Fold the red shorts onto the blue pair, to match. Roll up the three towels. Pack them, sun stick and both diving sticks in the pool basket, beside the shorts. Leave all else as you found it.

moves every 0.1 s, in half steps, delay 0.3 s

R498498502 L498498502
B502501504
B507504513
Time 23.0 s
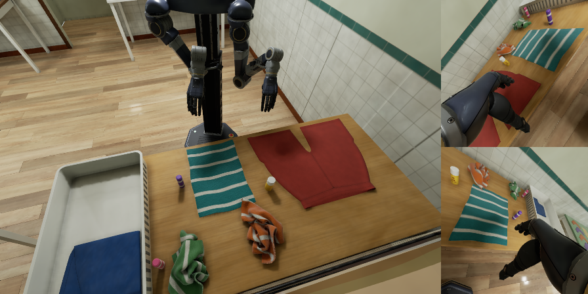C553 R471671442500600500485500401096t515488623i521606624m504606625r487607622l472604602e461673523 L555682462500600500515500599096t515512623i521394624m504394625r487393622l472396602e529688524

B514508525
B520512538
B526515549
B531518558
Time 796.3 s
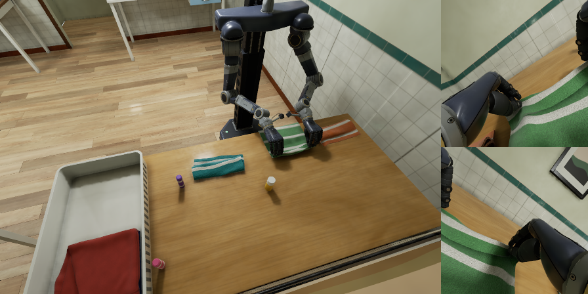C553 R577722404524580444521440423000t515539625i521553626m503552627r487547622l472549610e510713512 L622722416508580440479560577000t517464625i522448626m504450626r488453622l472451609e652700536

R509498465 L511498465
R509498465 L509498465
R509498465 L509498465
R509498465 L509498467
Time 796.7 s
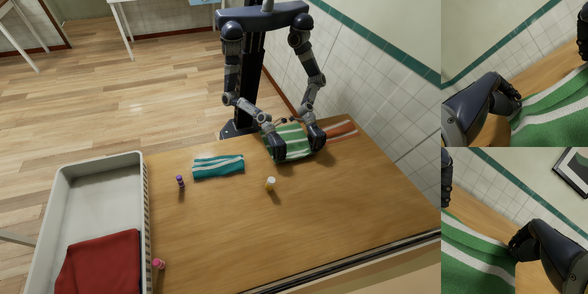C553 R579722395524580444521440423000t515539625i521553626m503552627r487547622l472549610e512710504 L624722408508580440479560577000t517464625i522448626m504450626r488453622l472451609e652697529

R508498470 L508498470
R505498485 L504498483
hold
R498498502
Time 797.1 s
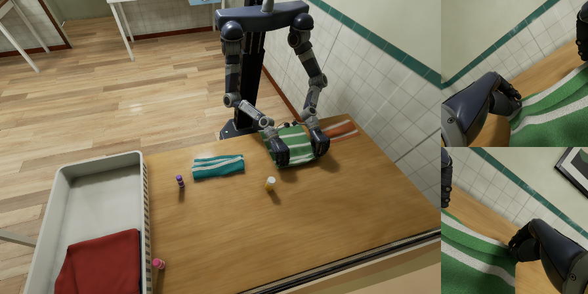C553 R581722387524580444521440423000t515539625i521553626m503552627r487547622l472549609e514707497 L627722400508580440479560577000t517464625i522448626m504450626r488453622l472451609e651693522

hold
L500498502
hold
hold
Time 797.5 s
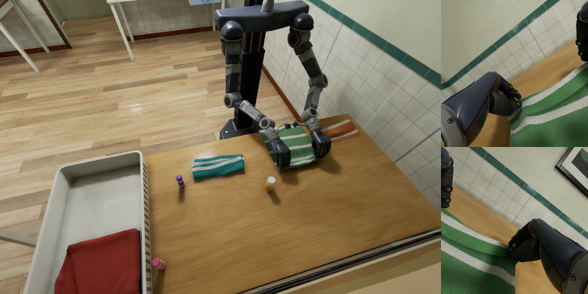C553 R582722387524579444521440423000t515539625i521553626m503552627r487547622l472549610e515707497 L627722399508580440479560577000t517464625i522448626m504450626r488453622l472451609e651693522

hold
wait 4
R501498496500498500500 L500498498500498500500
R503496487500496500500 L501498494500496500500
R502496483500496500500 L500498490500496500500
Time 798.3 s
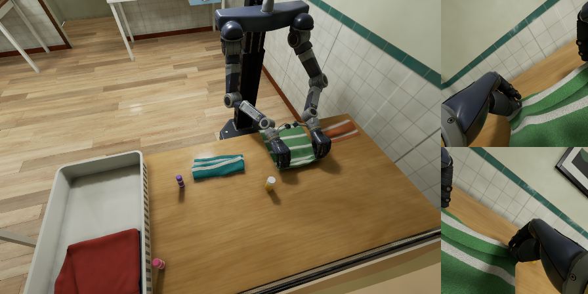C553 R582722387524579444521440423000t515539625i521553626m503552627r487547622l472549610e515707497 L627722399508580440479560577000t517464625i522448626m504450626r488453622l472451609e651693522

R503498485500496500500 L500498490498496500500
R503496487500496500500 L500498492498496500500
R503496487500496500500 L501498494500496500500
hold
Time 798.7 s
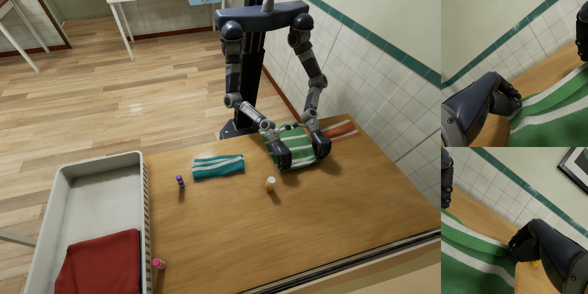C553 R583722383526580445523440424000t515539625i521553626m503552627r487547622l472549610e515704493 L627722397510579440476560576000t517464625i522448626m504450626r488453622l472451609e649693520

hold
hold
hold
R499502504493500497500 L499504504493500497500e498504502
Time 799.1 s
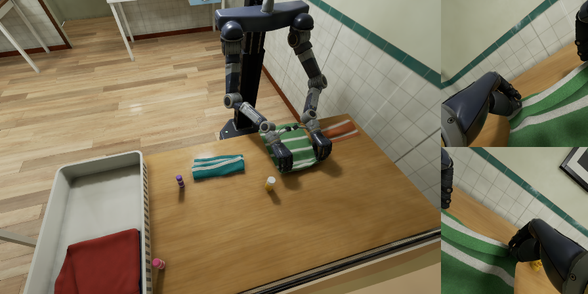C553 R583722381527580446525440424000t515539625i521553626m503552627r487547622l472549610e514703491 L627722396511580440475560576000t517463625i522448626m504450626r488453622l472451609e648692518

R500508508489500494500 L499510504487502497500
R498512511489502494500 L499510506487504497500
R498510511491502496500 L497508507491504498500
R496508511494502499500 L497508507495502497500
R496506511 L497508507496502499500
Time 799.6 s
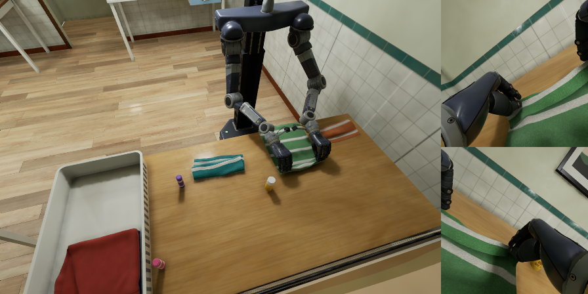C553 R583723382529575441522435428000t515539625i521553626m503552627r487547622l472549610e517706495 L627723396511575435477566572000t517463625i522448626m504450626r488453622l472451609e647695521

R496504511498502498500 L498506509
R494504511498504498500 L500502508
R496502511 L498502509500502500500
R497502513 L498502511
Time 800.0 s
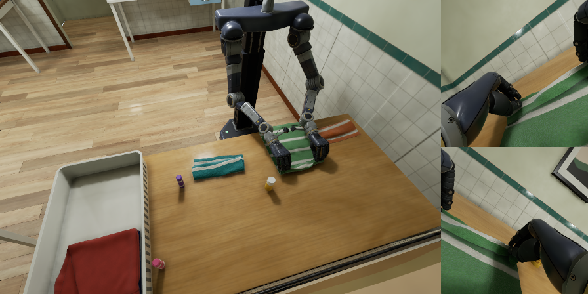C553 R583725384528573438521432430000t515539625i521553626m503552627r487547622l472549610e520708500 L627725397511573432479568570000t517463625i522448626m504450626r488453622l472451609e646697523

R495500513500502500500 L496500511500502500500
R495498513 L494500511
R498498509
hold
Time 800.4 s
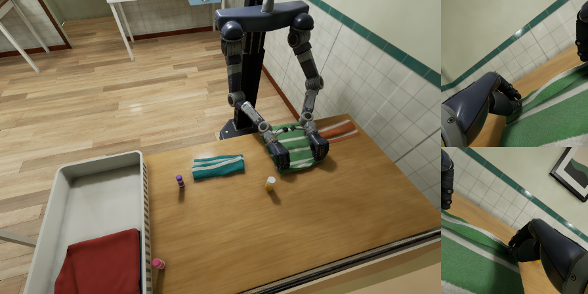C553 R582726386527573437520432430000t515539625i521553626m503552627r487547622l472549610e520710503 L626726399510573432480568570000t517463625i522448626m504450626r488453622l472451609e647698524

hold
hold
R498494502498502498500 L500490502496502499500
R498490502494502499500 L499484504493502497500
R499488504492500500500e505500505 L499484506493502497500
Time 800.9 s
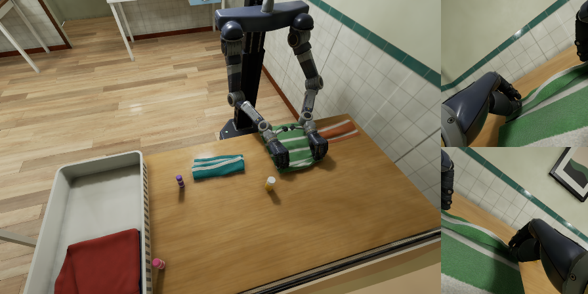C553 R582726387527573437520432430000t515539625i521553626m503552627r487547622l472549610e520710504 L626726400510573432480568571000t517463625i522448626m504450626r488453622l472451609e647698525

R497488505494500499500e503500503 L499484506493500497500
R497488505496500499500e506502507 L497484507493500497500
R497488507496500499500e506502507 L497484507494500499500
R497488507496500499500e504502507 L497484507496500499500
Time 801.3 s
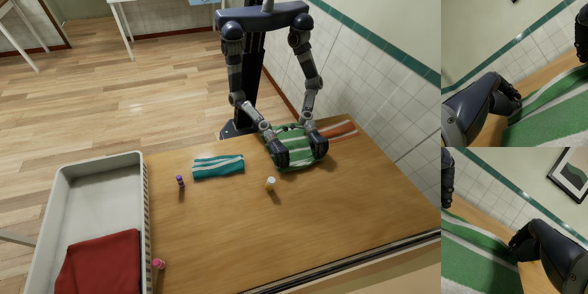C553 R582724388527570434519429432000t515539625i521553626m503552627r487547622l472549610e522710506 L626723400510570429482571568000t517463625i522448626m504450626r488453622l472451609e647699527

R495490507496500499500e504502507 L498486509496500499500
Re503502503 L497492507
hold
R498496502
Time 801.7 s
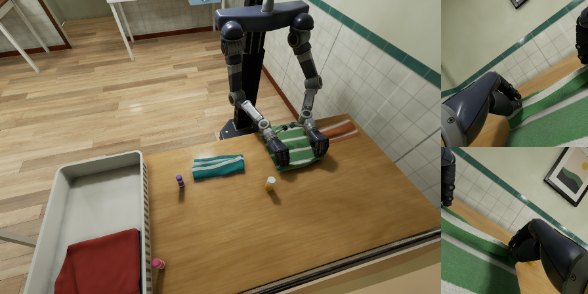C553 R581722388528568432518427435000t515539625i521553626m503552627r487547622l472549609e522711508 L626720401511567427483574565000t517463625i522448626m504450626r488453622l472451609e647700528

hold
hold
R499500504498500498500 L498498509500500498500
R497502507 L497498515
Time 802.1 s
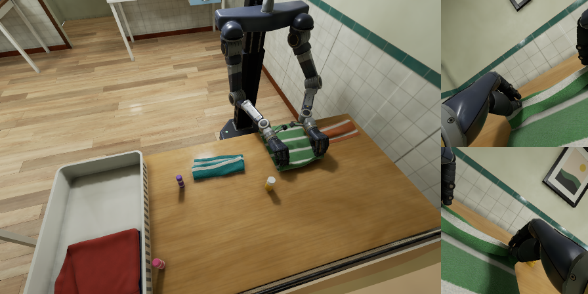C553 R581721389528567431518426435000t515539625i521553626m503552627r487547622l472549610e522711508 L626719401511566426482574564000t517463625i522448626m504450626r488453622l472451609e647700528

R498504511 L495500515
R496502509 L495500513498500500500
R496504509 L497500513
R498504509498500498500 L497500513
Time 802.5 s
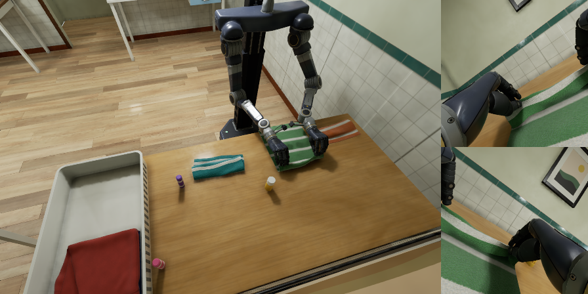C553 R581722389528566431518425436000t515539625i521553626m503552627r487547622l472549610e523712510 L625720403511566426483575564000t517463625i522448626m504450626r488453622l472451609e647701530

R498502509 L497500513498498498500
R498504511 L497502513
R496504511 L495502513500500500500
R496504511 L495504513
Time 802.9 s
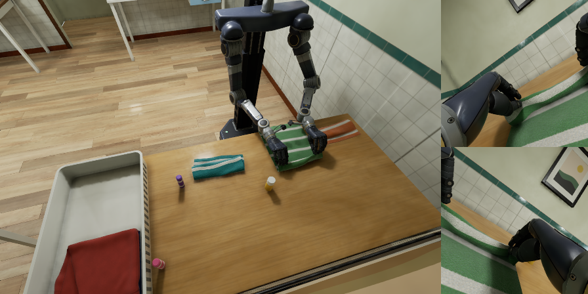C553 R581723391529566430517425437000t515539625i521553626m503552627r487547622l472549610e524712512 L624720406511566425483575564000t517463625i522448626m504450626r488453622l472451609e646703533

R496502511502500502500 L496506511502500500500
R496502511 L498506511
R496504511502500502500 L498508511
R496504511504500501500 L496510509502500502500e504498501
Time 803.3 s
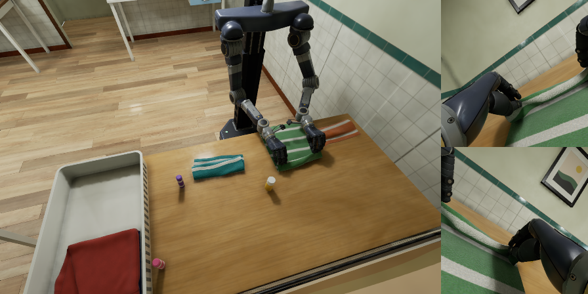C553 R580725393529566430517425436000t515539625i521553626m503552627r487547622l472549610e523713514 L624721408512566425483575563000t517463625i522448626m504450626r488453622l472451609e646704535

R496502509504502501500 L497508507504500501500
R496502509504502501500 L499508504506500501500
R498504509506500501500 L499510504509500502500
R496504509506500501500 L498508502509500502500
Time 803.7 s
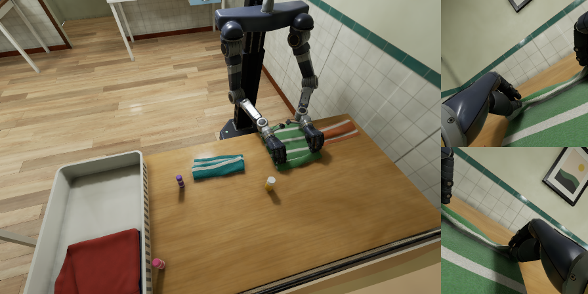C553 R579726395528568432518427434000t515539625i521553626m503552627r487547622l472549610e521714515 L623723410512567427482574565000t517463625i522448626m504450626r488453622l472451609e646704536

R497500507504500501500 L498504502
hold
hold
hold
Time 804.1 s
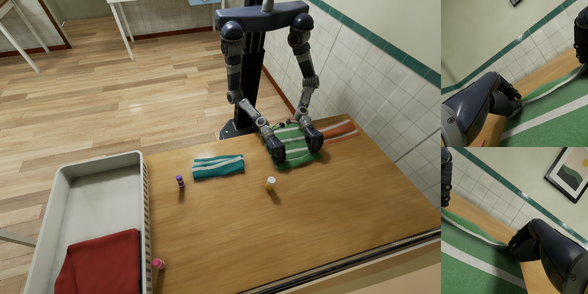C553 R579727397527571435518430431000t515539625i521553626m503552627r487547622l472549610e519714515 L623726410511571431481570569000t517463625i522448626m504450626r488453622l472451609e647704536

hold
R497498503507500503500 L500500500509500504500
R495500507513500505500 L502502500518500506500
R496500509515498505500 L500502500522502506500
R498502511517498504500 L498502500522502506500
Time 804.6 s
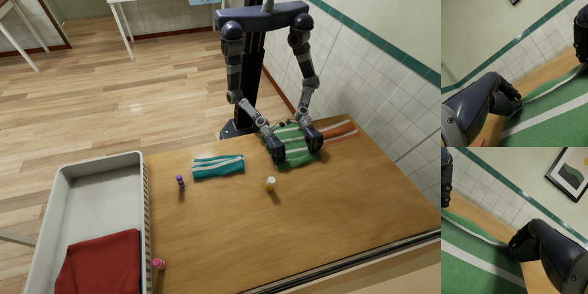C553 R579727397526572436519431430000t515539625i521553626m503552627r487547622l472549609e518714514 L623726411510572432481569570000t517463625i522448626m504450626r488453622l472451609e647703535

R498500509522500506500 L500502502522500507500
R497500507524500507500 L498502502524500507500
R497498507526500507500 L498500502524500507500
R499498506528500508500 L498500502524500507500e521458465
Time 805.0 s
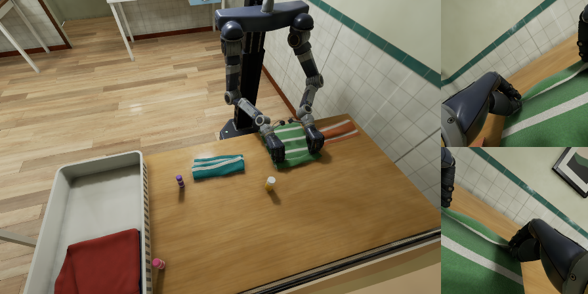C553 R578728399524581446522441422000t515539625i521553626m503552627r487547622l472549609e515713510 L623727411506583444478556580000t517463625i522448626m504450626r488453622l472451609e652698530

R499500506528500508500 L498500502526500505500
R499500504526500507500 L498498502524500505500
R499500504515498505500 L498498502515500505500
hold
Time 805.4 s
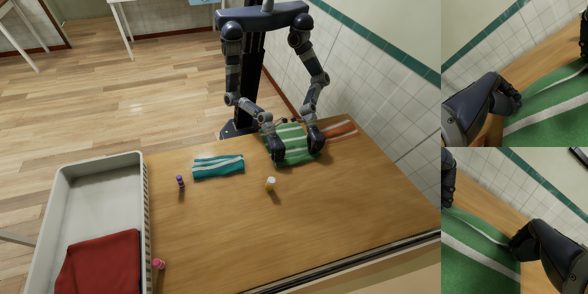C553 R578728401519591464524460412000t515540624i521553626m503552626r487547622l472549609e515710503 L623728411502592460476539589000t517464625i522448626m504450626r488453622l472451609e656689523

hold
hold
R498498500504500501500i499482492m502488494 L500498502502500502500t502468485i497520491
R498498500508500500500t502520491i500491496m502496497r499507501l498506501 L498498502507500503500t501479491i498510496m500501498r499493501l498494501
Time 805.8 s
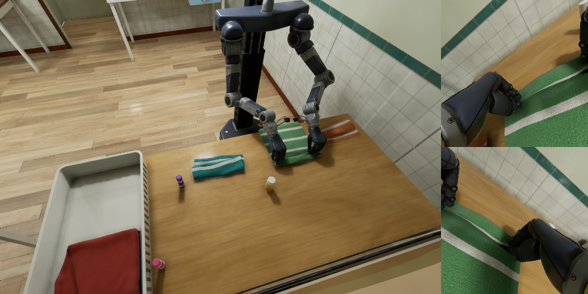C553 R578728402517595472526469409000t516540624i521553626m503552627r487547622l472549609e516708500 L623728412499595469475530592000t517464625i522448626m504450626r488453622l472451609e657687521

R498498502511500502500t500497498i501509499m501514500r499520502l498518501 L498498502509500502500t499502499i499490501m500486501r499480502l497483502
R497498505513500503500t500480500i501518500m501525501r499528501l499524500 L497498505508500500500t499516500i500480500m500474502r499475500l499478501
R497498507511500504500t499476501i500520500m501520500r500520500l501519499 L497498507506500501500t499520500i500479500m500479500r500483499l502479499
R499496506509500502500t499481501i500516500m501512499r501509498 L498498509507500503500i500485499r501493498
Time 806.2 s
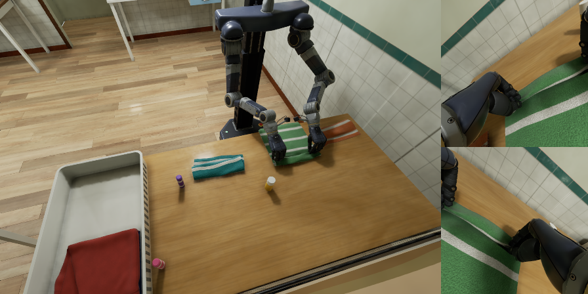C553 R578728402516596477526473407000t516540624i521554626m503553626r487551622l471553610e516707498 L623728412498596472474527593001t516463625i521447626m504448625r487449623l471447610e657685519

R499496506507500503500t500493500i500506499m500503498r501503498l502506499 L498498509507500503500t500507500i500493499r501495499l502493499
R498496509507500503500 L497496507506500501500
R498498509 L495498507509500502500l500499500
R497498507504500501500 L498498509509500502500
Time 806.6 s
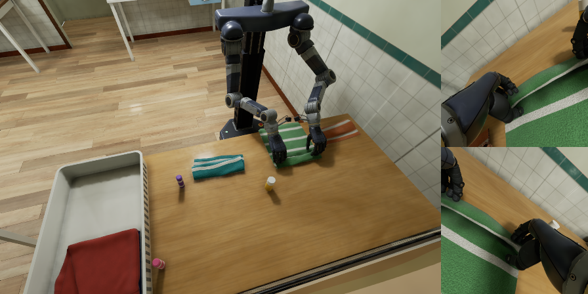C553 R577728403514598484527481406043t515518625i521576626m504576626r487575622l471575610e517706496 L622728413497597477474521594041t515482624i521426626m504425626r487428622l472424609e658684518

R495498507506500501500 L500496508506500501500r500499500
R497496507504500501500 L497496507506500501500
R498496509507500503500 L497496507507500503500
R498496509507498503500 L498498509507500503500
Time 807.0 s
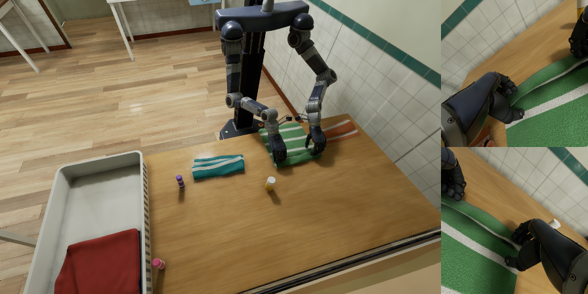C553 R577728405513599489527486405043t515517624i521575625m504576625r487576621l473578609e517705495 L622728415496598483474515595043t515483625i521424625m504424626r487424622l472422609e658683517

R497498507507500503500 L498498509507500503500
R497498507509500502500 L497496507509500502500
R497496507509500502500 L499496504509500502500
R498494502506500501500 L499494504506500501500e502486489
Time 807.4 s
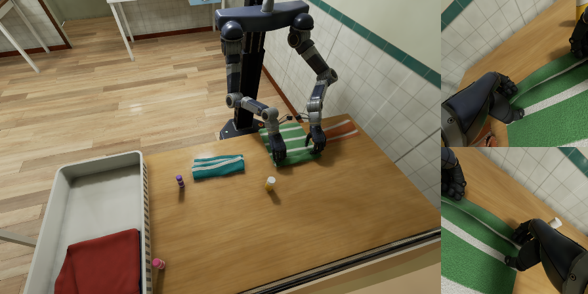C553 R576728406511599493528490404043t515517624i521575625m504576625r487576621l473578609e518704494 L621727417494599488474510596043t515483625i521424625m504424626r487424622l472422609e658682516

R498488502 L499488504e504486491
R498482502 L498482502
R498476500 L498476502
R498472502 L498472502
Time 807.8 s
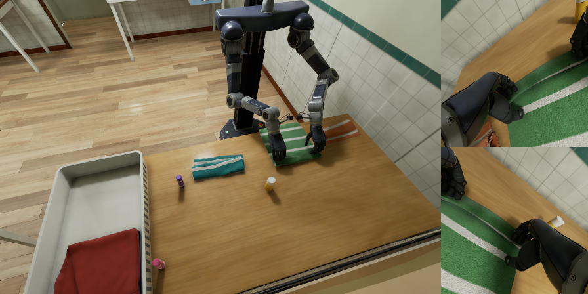C553 R576727407510600499528496404043t515517624i521575625m504576625r487576621l473578609e518703492 L621727417493600494473504596043t515483625i521424625m504424626r487424622l472422609e659679515

R498468502 L500470502
R500468500 L498468500
R500480502 L498478502
R498492502 L498492502
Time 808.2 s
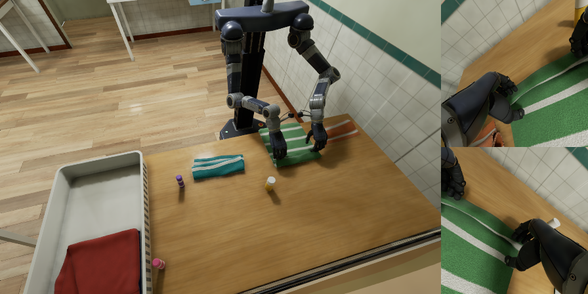C553 R576722407510599499528496404043t515517624i521575625m504576625r487576621l473578609e519702490 L621721418493600494473504596043t515483625i521424625m504424626r487424622l472422609e660677514

R498498502
hold
R499498506502500500500 L497498507500500502500
R494496528506500499500 L490496531503500503500
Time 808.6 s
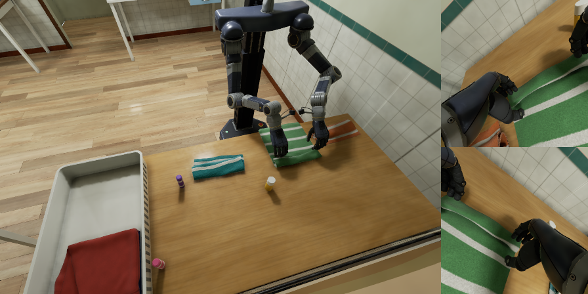C553 R576718407510600499528496404043t515517624i521575625m504576625r487576621l473578609e519701489 L621718417493600494474504596043t515483625i521424625m504424626r487424622l472422609e660676514

R489494554508502498500 L482496559506500507500e516512527
R485492565507502496500 L480496570506500509500e519512533
R485494565509500496500 L480496568506500509500
R486498560509500496500 L481498565508500508500
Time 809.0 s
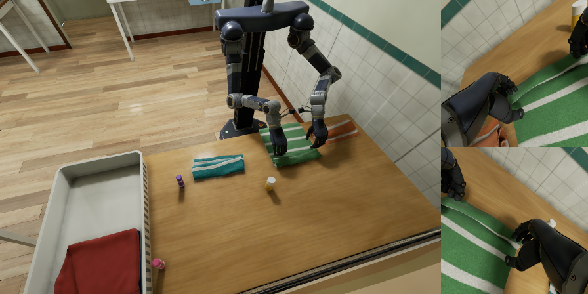C553 R575718413511599502527499404043t515517624i521576625m504576625r487576621l473578609e518703491 L619718424490599496473501596043t515483625i521424625m504424626r487424622l472422609e662678517

R486500558510502498500 L483498561508500507500
R484500559510502498500 L482500559508500507500e510514528
R484500559508500498500 L482500559505500505500e510512528
R483502561506500501500 L483502561505502503500e506514529
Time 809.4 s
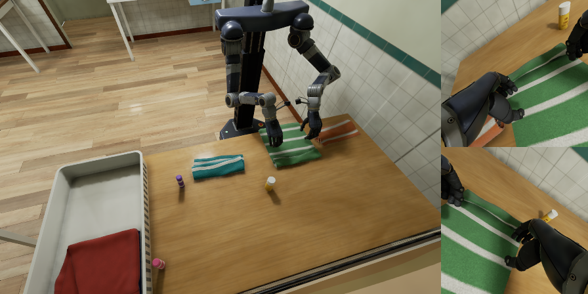C553 R572717427514599508526505404043t515517624i521575625m504576625r487576621l473578609e516708499 L615717438484599500473495596043t515483625i521424625m504424626r487424622l472422609e665682525

R481506565504500501500 L483506563e505516532
R482510567504500501500 L483510565504500501500
R482512567504500501500 L483512563504500501500
R481514563504498501500 L482514559504500501500
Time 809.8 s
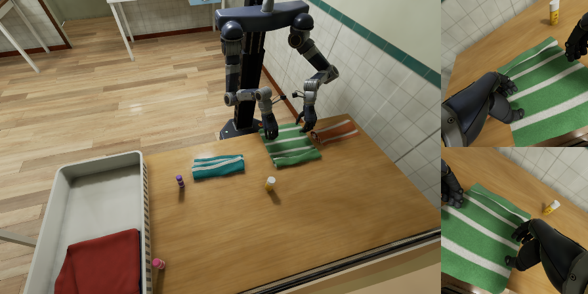C553 R568718441514598513526509404043t515517624i521575625m504576625r487576621l473578609e514712508 L611718452481598503474492596043t515483625i521424625m504424626r487424622l472422609e666685532

R482516559504498501500 L483516555504500501500e500514529
R484516550504500501500 L486518548504500501500
R489516543504500501500 L488518539504500501500
R492516530 L492516528504500501500
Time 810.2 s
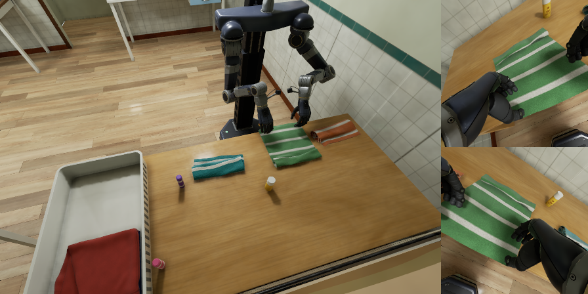C553 R564721455514598515526511404043t515517624i521575625m504576625r487576621l473578609e512715520 L607721465480598506474489596043t515483625i521424625m504424626r487424622l472422609e666690540

R496516519502500502500 L496516517
R496518511 L498516509
R499518504 L497516505
R498516502 L498516502
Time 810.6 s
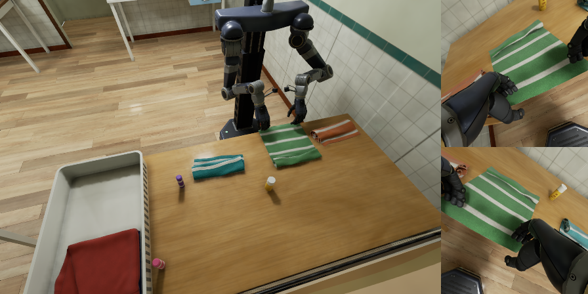C553 R563725462513598518526514404043t515517624i521575625m504576625r487576621l473578609e510716528 L606725472479597508474486596043t515483625i521424625m504424626r487424622l472422609e666693545

R498514502 L500514502
R498508500 L498508502
R498502500
hold
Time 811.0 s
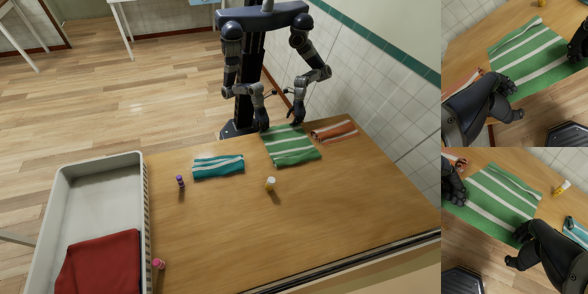C553 R562728462513598518526514405043t515517624i521575625m504576625r487576621l473578609e510717531 L606729472479597508474486596043t515483625i521424625m504424626r487424622l472422609e665694547

hold
R498500502
R498502502 L498500502
R500504502 L498502502
R500504502
R501504504
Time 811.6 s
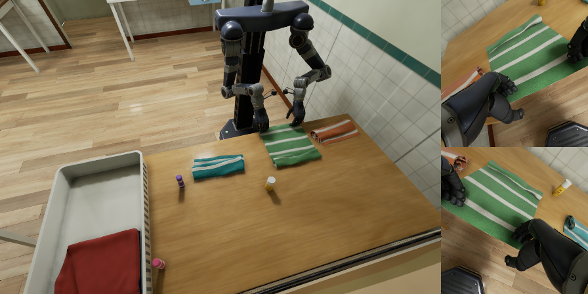C553 R562729462513598518526514404043t515517624i521575625m504576625r487576621l473578609e510717532 L605729472479597508474486596043t515483625i521424625m504424626r487424622l472422609e665694547

R501504504 L500500500502500500500
R498504502
L498500502
Rm501500501r501500501 L498500502
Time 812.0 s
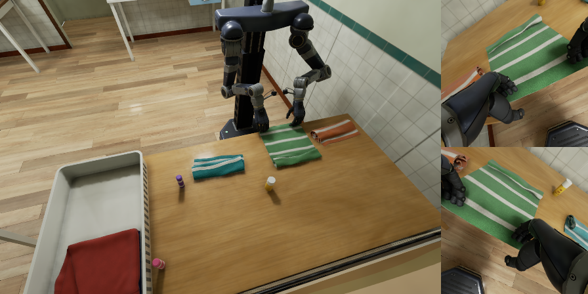C553 R563730462513598518526514404043t515517624i521575625m504575625r487576621l473578609e510717532 L605729472479597508474486596043t515483625i521424625m504424625r487424622l472422609e665694547

R500502502502500500500
Rm500501501
Rm500501501
hold
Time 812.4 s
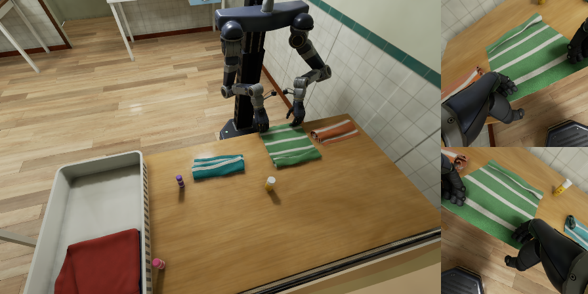C553 R562730462513598518526514404043t515517624i521575625m504575625r488576622l473578609e510717532 L605729472479597509474486595043t515483625i521424625m504424625r487424622l472422609e665694546

R499504504m500502501 L499500504
Rr499501500 L495500507
R497504505 L494502511
L496502511498500500500
R497504505r500501500 L498500509
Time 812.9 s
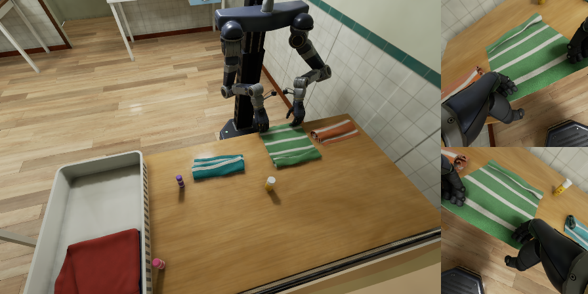C553 R562730462513598518526514404043t515517624i521575625m504575625r488576622l473578609e510717532 L605729473479597509474486595043t515483625i521424625m504424625r487424622l472422609e665694547

R497506505502498500500m499502501 Lm500500499
hold
hold
hold
